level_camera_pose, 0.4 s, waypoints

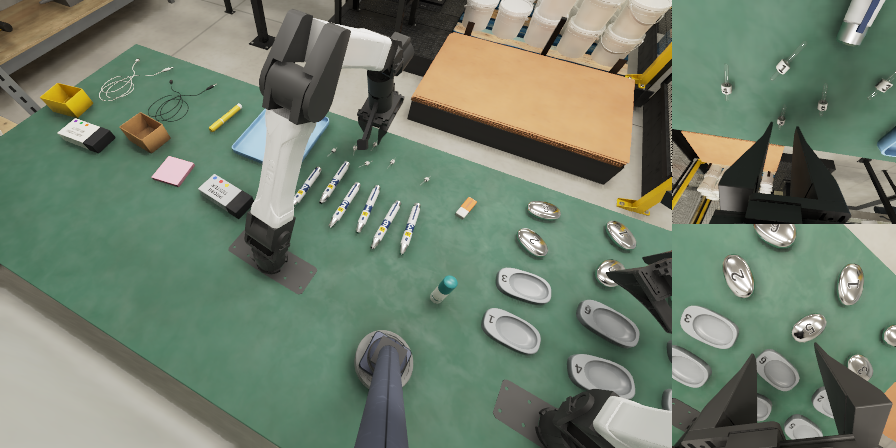R 528 519 215, 1 97 25, 94 -9 34, 75. L 100 600 613, 14 96 23, -88 1 48, 29. Camera 629, 0 86 50, 100 0 0
R632630304501597525594491534075 L525650403514596523412501548029

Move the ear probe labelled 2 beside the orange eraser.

L525650404514596523412501548026
